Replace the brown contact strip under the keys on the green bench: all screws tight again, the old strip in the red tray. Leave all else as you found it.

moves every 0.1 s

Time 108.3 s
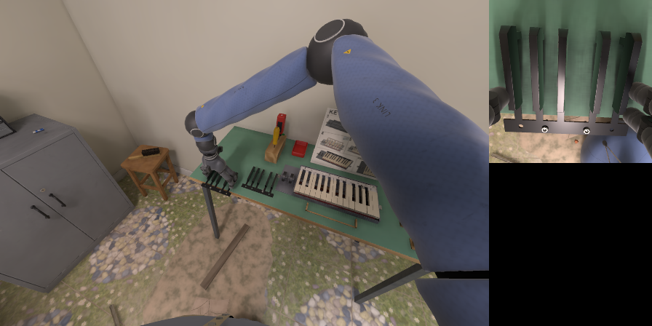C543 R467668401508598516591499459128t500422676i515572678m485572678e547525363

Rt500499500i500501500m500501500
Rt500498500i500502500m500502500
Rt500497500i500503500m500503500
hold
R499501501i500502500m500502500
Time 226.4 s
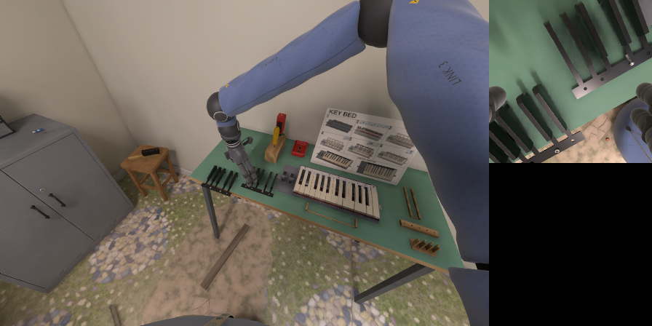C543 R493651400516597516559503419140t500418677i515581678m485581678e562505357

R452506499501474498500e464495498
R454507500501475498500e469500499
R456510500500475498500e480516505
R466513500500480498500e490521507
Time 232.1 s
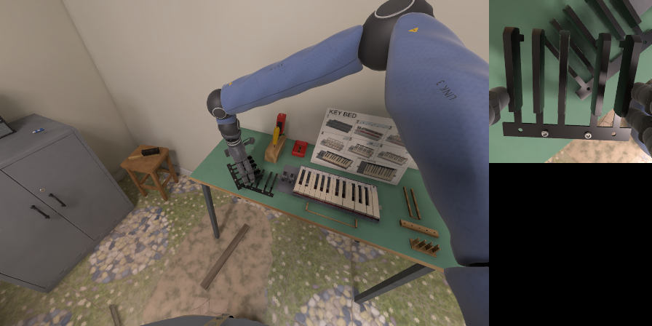C543 R499650401517598512532506406128t500423676i515573678m485573678e571516360

R547492504500535503500e541486490
R547492503500534503500e546491489
R547493503500535503500e551501489
R547493503500535503500e553506488
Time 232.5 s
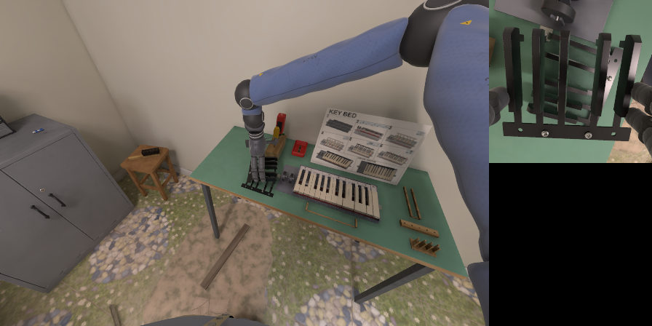C543 R520646403516599504478507403128t500423676i515573678m485573678e589513356

R546494503500534503500e553506486
R546494503500534503500e548497483
R546494502501535503500e545490479
R545493502501534503500e548496478
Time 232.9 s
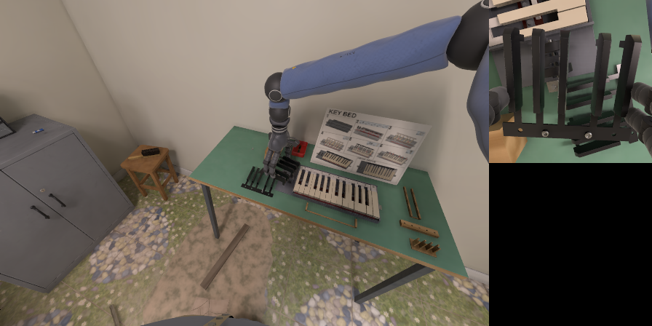C543 R541644404511599498431506428128t500423676i515573678m485573678e608513350

R547493502501535503500e554506476
R547494502500535503500e553509475
R548496501500534503500e552512473
R547496501501534503500e550511471
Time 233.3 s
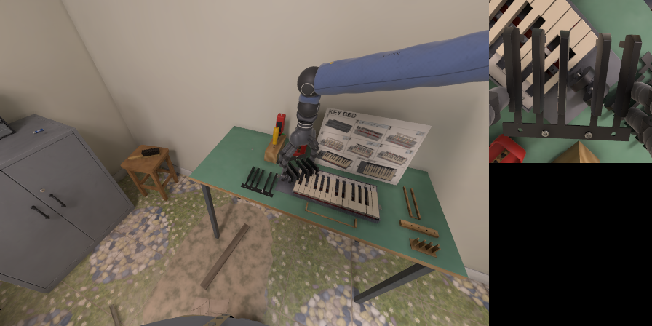C543 R562642405503600495403501474128t500423676i515573678m485573678e629517341

R546500499502535502500e548513470
R544505498502535501500e545515470
R542515496503534500500e541520472
R536523496503531499500e533521477
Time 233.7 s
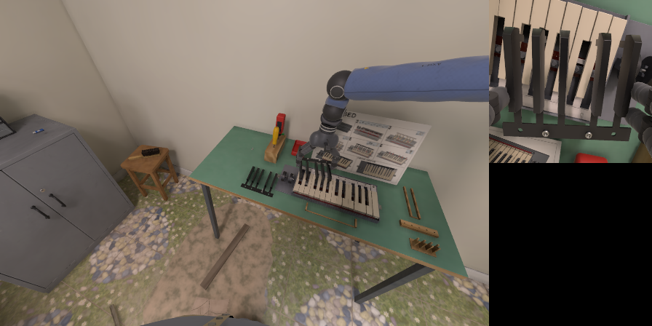C543 R582646404499600498404499527128t500423676i515573678m485573678e646523330

R522527497502520499500
R508525499501508499500
R500515500500502500500
hold
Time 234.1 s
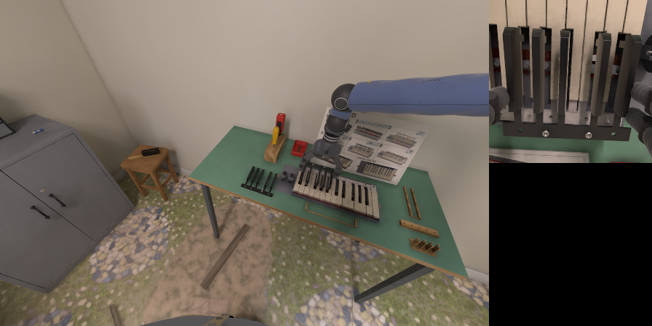C543 R586655404499600499408499540128t500423676i515573678m485573678e650530328

hold
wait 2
R499500500
hold
R498499500
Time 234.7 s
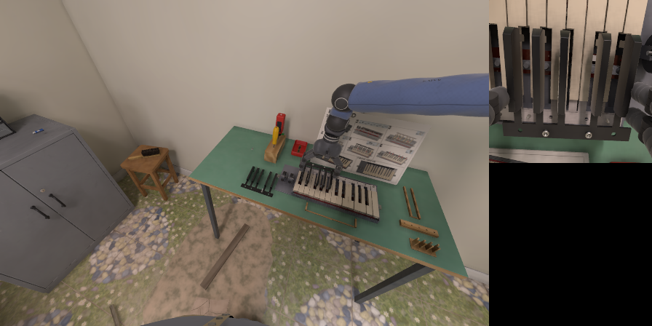C543 R586655404499600499408499540128t500423676i515573678m485573678e651530328

hold
hold
hold
R499505500500501500500
R498510500
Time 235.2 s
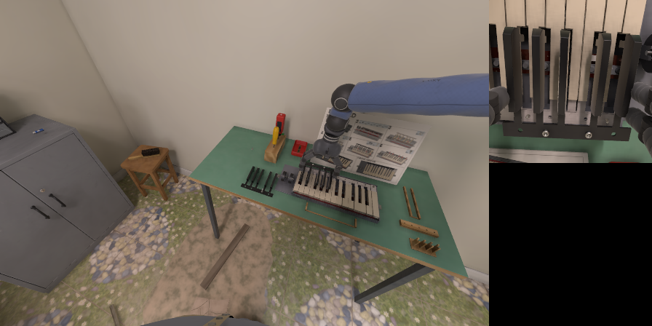C543 R586655404499600499408499540128t500423676i515573678m485573678e650531328

R498511500
R499509500
R500507500500500500500
R499505500
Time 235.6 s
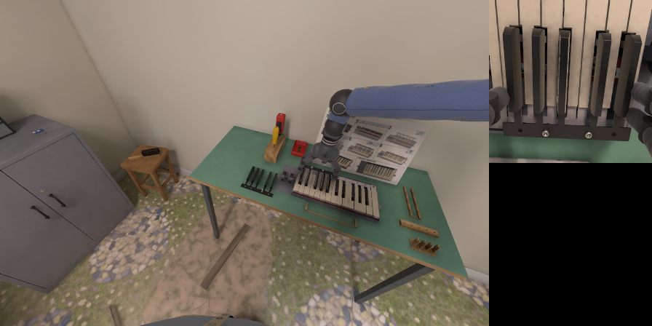C543 R586660404499600499409499540128t500423676i515573678m485573678e650534329

R499503500
hold
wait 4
R499499499
hold
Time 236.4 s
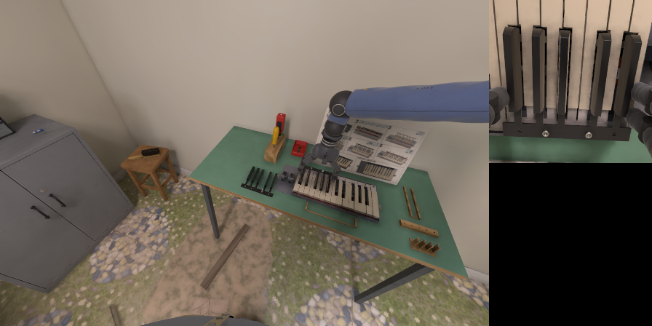C543 R586661404499600499409499540128t500423676i515573678m485573678e650534329

hold
R499501500
R499503500
R499504500
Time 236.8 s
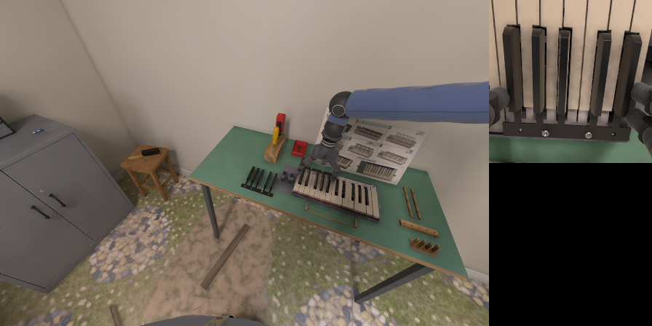C543 R586662404499600499409499540128t500423676i515573678m485573678e650535329

R499504500e503500497
R499503499
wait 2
Rt500510502i500492501m500491502
Rt500503501i500497501m500497501
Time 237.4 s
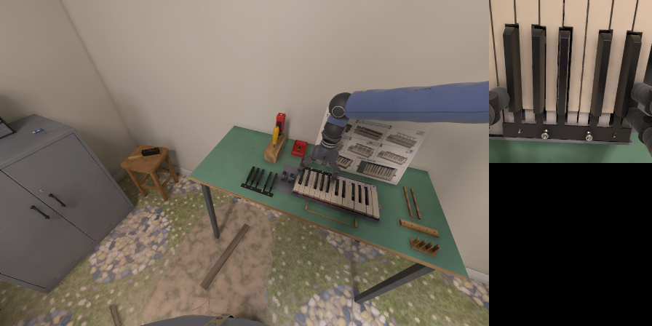C543 R586662404499600499408499540128t500423676i515573678m485573678e650534329

Rt500499500i500501500m500501500
R499499500t500498500i500502500m500502500
Rt500497500i500503500m500503500
Ri500503500m500503500
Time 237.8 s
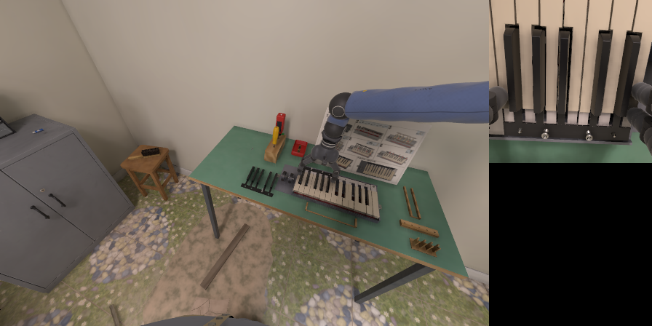C543 R586662404499600499409499540135t500419676i515577678m485577678e650534329

Rt500499500
Rt500501500
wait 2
R499498500t500501500
R499488500
R499478500
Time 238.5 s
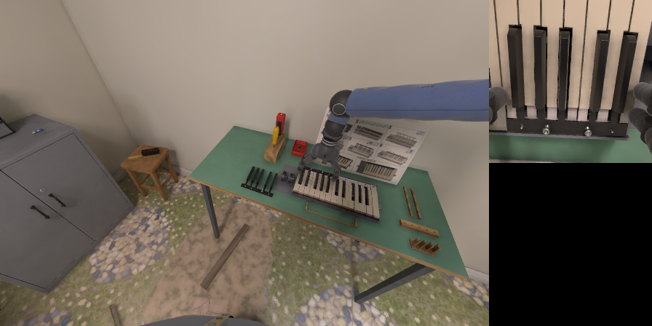C543 R586659404499600499409499540135t500421676i515578678m485578678e650533329

R499475500
R500478499
R500486499
R499495500
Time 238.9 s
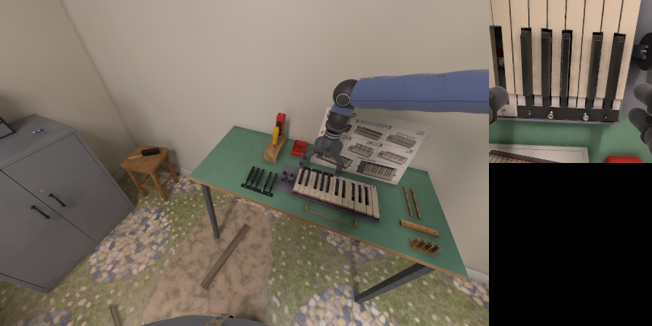C543 R586651404499600499409499540135t500421676i515578678m485578678e651529327

hold
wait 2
Rt500498500i500502500m500502500
Rt500494501i500506501m500506501
Rt500491501i500510500m500510501
